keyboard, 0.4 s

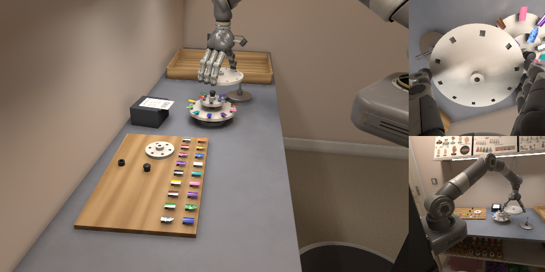R 74 429 1249, 0 100 0, -57 0 -82, 152, tips 0 -102 170, 30 97 173, 0 100 172, -30 97 174. Base. Camera 580, 1 50 87, 100 -2 0

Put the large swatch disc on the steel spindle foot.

> d3 w8 ring 0 1 -1
